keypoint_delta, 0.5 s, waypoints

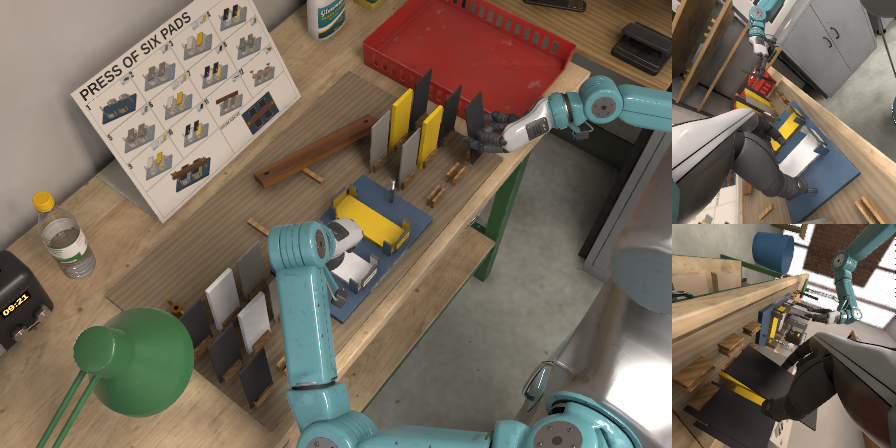R 263 1075 930, -71 45 54, -61 0 -79, 34, tips 16 13 124, 15 79 125, 6 44 68. L -3 1077 642, -12 99 10, -62 0 -78, 39, tips 15 -9 125, 15 -84 126, 6 -43 74. Base. Camera 2107, 0 83 55, 100 0 0

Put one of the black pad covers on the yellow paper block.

R391437457571604428588604452t500505500i500496500m500500500 L495528322401442573406441580t500501500i500499500m500500500 B500500500
